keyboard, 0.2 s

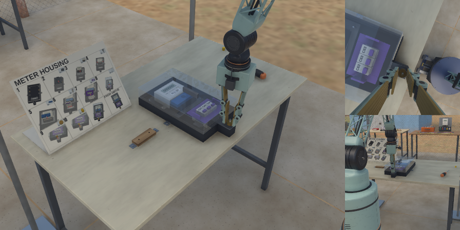R 228 887 1096, 1 100 1, 88 0 -48, 26. Camera 966, 0 62 78, 100 0 0

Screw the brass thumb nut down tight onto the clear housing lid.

> e17 x26
